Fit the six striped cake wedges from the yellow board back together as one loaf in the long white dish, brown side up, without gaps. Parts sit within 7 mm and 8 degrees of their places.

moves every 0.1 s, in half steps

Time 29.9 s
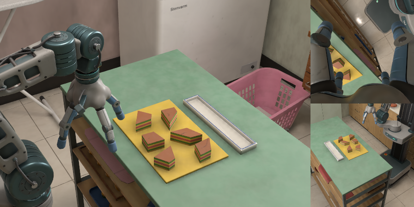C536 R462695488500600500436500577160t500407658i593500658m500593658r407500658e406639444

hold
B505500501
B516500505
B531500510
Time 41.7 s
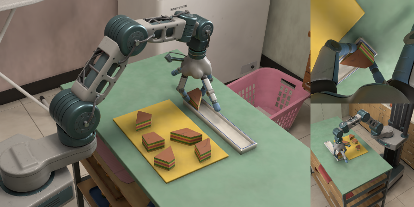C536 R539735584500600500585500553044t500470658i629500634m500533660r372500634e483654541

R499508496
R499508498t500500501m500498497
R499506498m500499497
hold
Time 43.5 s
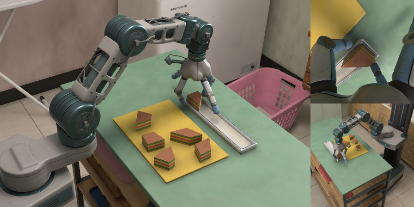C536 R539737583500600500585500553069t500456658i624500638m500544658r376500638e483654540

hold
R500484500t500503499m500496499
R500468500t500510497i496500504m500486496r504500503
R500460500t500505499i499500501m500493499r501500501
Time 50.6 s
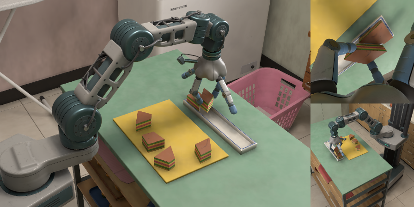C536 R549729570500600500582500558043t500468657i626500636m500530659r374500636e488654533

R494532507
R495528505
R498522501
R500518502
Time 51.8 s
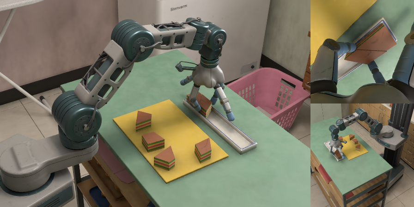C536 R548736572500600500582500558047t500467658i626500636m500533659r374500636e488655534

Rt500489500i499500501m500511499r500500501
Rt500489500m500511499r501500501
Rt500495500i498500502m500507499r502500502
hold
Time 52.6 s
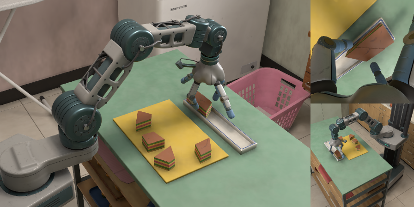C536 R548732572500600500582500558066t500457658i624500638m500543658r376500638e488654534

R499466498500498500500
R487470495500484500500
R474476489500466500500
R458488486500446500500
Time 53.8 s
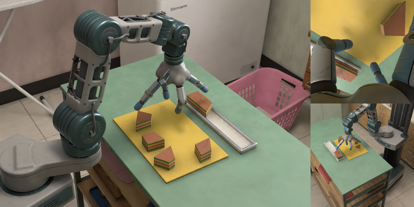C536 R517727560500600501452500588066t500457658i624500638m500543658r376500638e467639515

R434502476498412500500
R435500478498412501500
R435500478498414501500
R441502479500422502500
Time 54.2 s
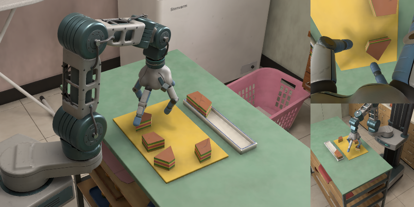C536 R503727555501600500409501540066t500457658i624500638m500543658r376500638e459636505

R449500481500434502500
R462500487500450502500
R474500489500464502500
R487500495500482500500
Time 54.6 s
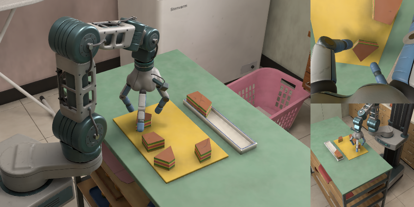C536 R495727552500600500400500507066t500457658i624500638m500543658r376500638e455635499

hold
hold
R502510500
R502522500
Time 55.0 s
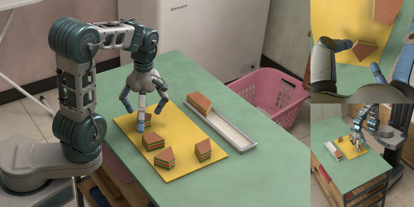C536 R495728552500600500400500506066t500457658i624500638m500543658r376500638e455635499

R500530500
R500532500
R500528500
R500520500
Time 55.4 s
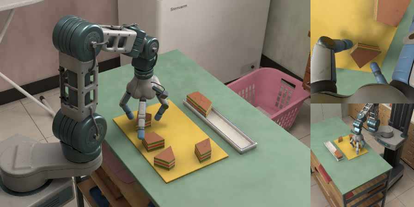C536 R495735552500600500400500507066t500457658i624500638m500543658r376500638e457636501

R500510500
R500504500500500500500
hold
hold
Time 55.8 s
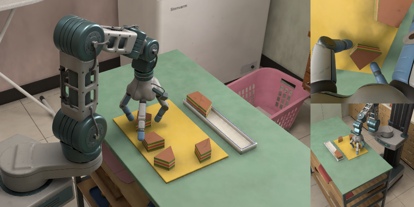C536 R495736552500600500400500507066t500457658i624500638m500543658r376500638e457636502

Rt500512500i502500498m500490500r498500498
hold
Rm500490500
Rm500492500
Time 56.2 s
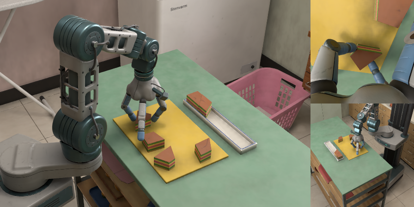C536 R495736552500600500400500507046t500469658i626500636m500534658r374500636e457636502

Rm500493499
Rt500502499m500489498
Rt500503498m500488497
Rt500505498m500487497
Rt500508497m500486495
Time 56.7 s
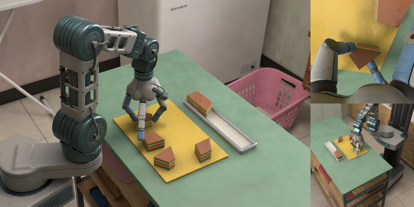C536 R495736552500600500400500507043t500467658i626500636m500529659r374500636e457636502

Rt500511497
Rt500513496m500488495
hold
R500498500
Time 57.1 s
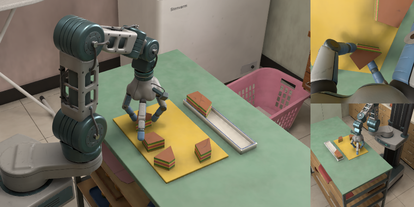C536 R495736552500600500400500507043t500469657i626500636m500531659r374500636e457636502

R500486500
R500472500
R500456500
R502446500500502500500
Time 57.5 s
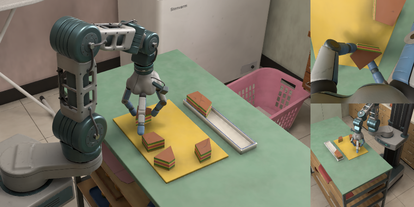C536 R495728552500600500400500507043t500470657i626500636m500531659r374500636e455635500

R510452502500512500500
R520468503500524500500
R533486506500538502500
R542496506500550502500
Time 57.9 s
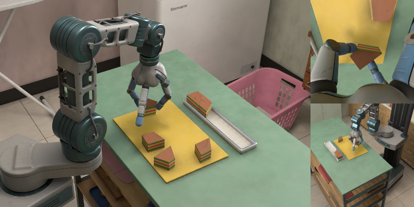C536 R501722553499600500404499529043t500470657i626500636m500531659r374500636e455635500

R548500508500558500500
R552500507500562500500
R552500507500564500500
R552500507500564500500
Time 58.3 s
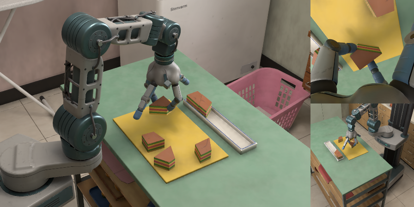C536 R512723555499600500428499569043t500470657i626500636m500531659r374500636e461636507

R552500507500564498500
R554500507500564498500
R553500509500562500500
R554500507500562500500
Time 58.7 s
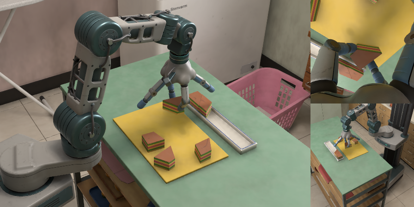C536 R523723556499600500468499595043t500470657i626500636m500531659r374500636e468639513

R552500507500564498500
R552500507500564498500
R551500509500564500500
R554500507500564500500
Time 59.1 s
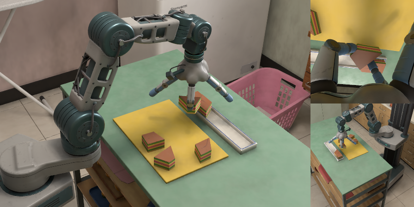C536 R535723558499600500516500599043t500470657i626500636m500531659r374500636e475642519

R554500507500562498500
R552500507500562498500
R551500509500564498500
R552502507500562500500
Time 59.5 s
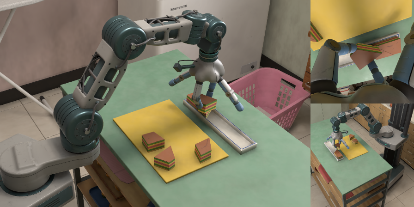C536 R546723560500600500560500580043t500470657i626500636m500531659r374500636e483647524

R548504506500556500500
R542508504500550498500
R530508505500538498500
R520508503500524498500
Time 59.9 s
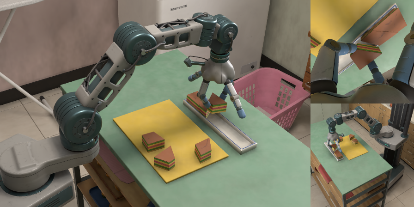C536 R554724561500600500583500556043t500470657i626500636m500531659r374500636e490653528

R512504501500512498500
hold
hold
hold
R496512501500500500500
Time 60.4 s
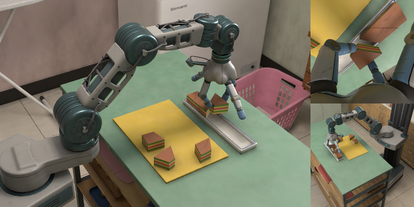C536 R555725561500600500585500553043t500470657i626500636m500531659r374500636e491654528

R491526502
R493532504
R495532505
R497528505
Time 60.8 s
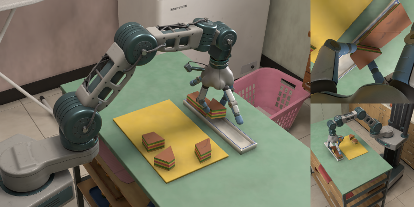C536 R554731561500600500585500553043t500470657i626500636m500531659r374500636e490654529

R497524503
R498518501
R500512500
R500506500
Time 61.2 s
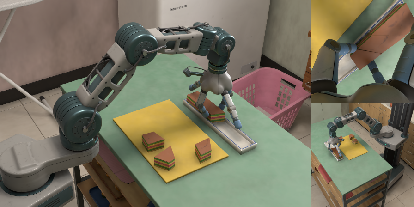C536 R554735562500600500585500553043t500470657i626500636m500531659r374500636e491655529

hold
R500500500
hold
Rt500499500m500498499
Rt500499500m500499500
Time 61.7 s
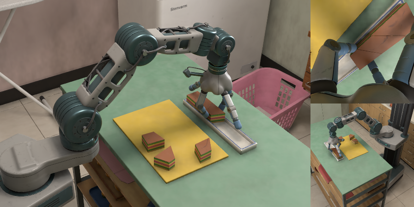C536 R554736562500600500585500553044t500468658i626500636m500532659r374500636e491655529

R500498500m500501500
Rt500498500m500503500
Rt500496500m500505500
Rt500487500i499500501m500512499r501500501
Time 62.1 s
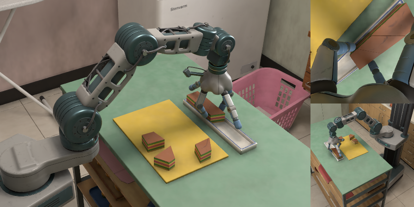C536 R554735562500600500585500553052t500465658i626500636m500536659r374500636e491655529

Rt500491500m500509499
Ri498500502m500505499r502500502
Rm500501499
R500498500
R500488500t500501500
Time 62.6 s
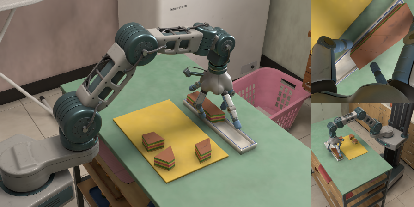C536 R554735562500600500585500553067t500457658i624500638m500543658r376500638e491655529

R500478500
R500468500
R499464498
R496470484500486500500
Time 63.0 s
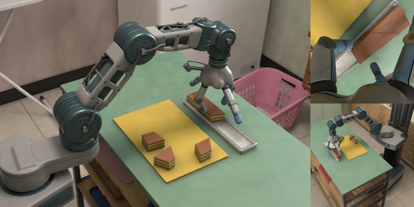C536 R554729562500600500585500553066t500458658i624500638m500543658r376500638e490654529

R493478469500468500500
R487488452500452502500
R484496438500438502500
R481500427500428500500
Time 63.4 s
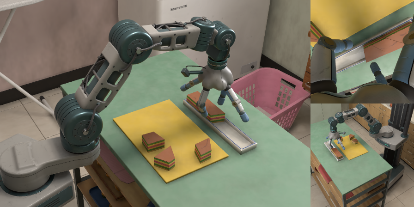C536 R551726552500600500562500578066t500458658i624500638m500543658r376500638e487649522

R480502421500424500500e480474438
R478502421498422500500
R480502421498422500500
R478500421500420502500
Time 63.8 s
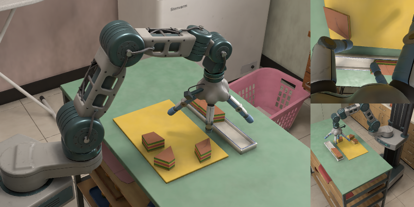C536 R547727535501600500509500600066t500458658i624500638m500543658r376500638e482643509

R480500421500422502500
R483500428500430500500
R484502440498440500500
R486502455498454501500
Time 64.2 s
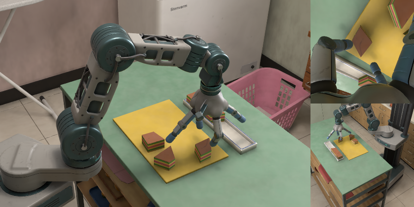C536 R543727520500600500457500590066t500458658i624500638m500543658r376500638e477640498

R491500469500468502500
R496500483500484500500
hold
hold
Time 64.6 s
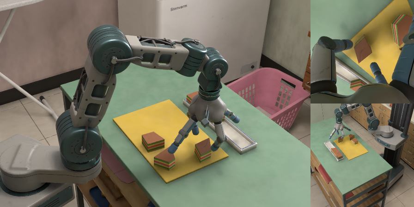C536 R542727515500600500444500583066t500458658i624500638m500543658r376500638e476640495

hold
R502510500500500500500
R501522502500498500500
R501530502
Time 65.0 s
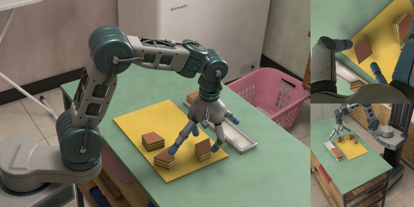C536 R542729516500600500443500582066t500458658i624500638m500543658r376500638e477640496

R500532500
R500528500
R500520500
R500510500
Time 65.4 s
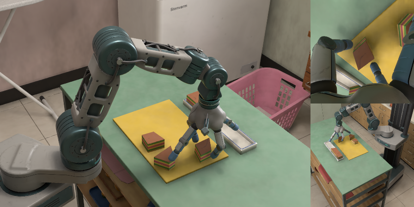C536 R542735516500600500443500582066t500458658i624500638m500543658r376500638e479641496

hold
hold
Rt500512500i502500498m500490500r498500498
Rm500491501
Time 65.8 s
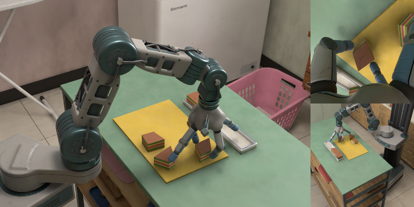C536 R542736516500600500443500582055t500464658i625500637m500539658r375500637e479641496

Rm500491500
Rm500492500
Rm500493499
Rt500501499m500489498
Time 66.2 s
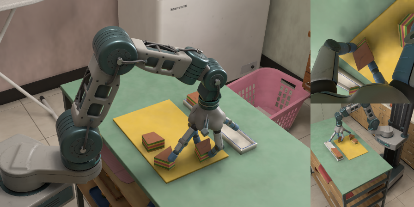C536 R542736516500600500443500582045t500468658i626500636m500532658r374500636e479641496

Rt500502498m500488497
Rt500504498m500487497
Rt500507498m500486496
R500500500t500510498m500486495
Rt500512497m500488495
hold
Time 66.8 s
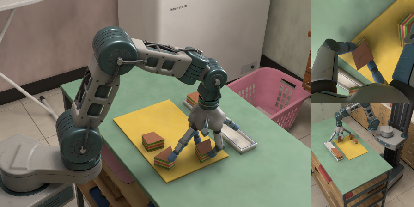C536 R542736516500600500443500582043t500467658i626500636m500529659r374500636e479641496

R500500500
R500488500
R500472500
R500454500
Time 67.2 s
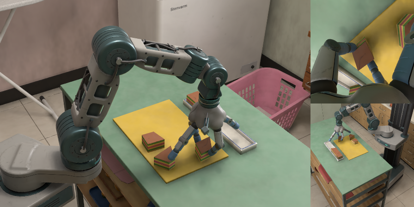C536 R542733516500600500443500582043t500469658i626500636m500531659r374500636e478641496

R500444502500502500500
R504452509500510502500
R510468517500522502500
R516486527500536500500
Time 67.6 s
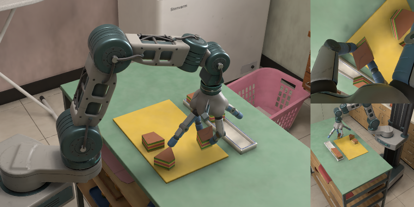C536 R543723517500600500450500587043t500469658i626500636m500531659r374500636e476640497

R519496533500546500500
R523500541500552500500
R524500543500556500500
R525500541500556500500
